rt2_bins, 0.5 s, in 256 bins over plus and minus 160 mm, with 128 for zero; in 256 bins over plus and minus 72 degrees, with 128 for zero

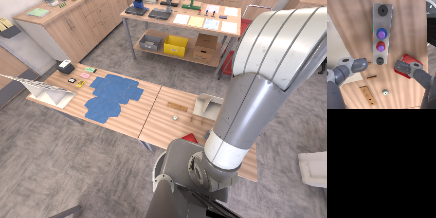R 333 -149 1016, 0 0 -100, -94 35 0, 50, tips 0 -38 159, 30 121 161, 0 35 161, -30 123 158. Base. Camera 1 177 1721, 45 15 -88, 31 -95 0

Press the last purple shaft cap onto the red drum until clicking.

0 128 128 150 128 128 128 172 128 128 128 128 129 127 128 128 128 128 130 127 128 128 128
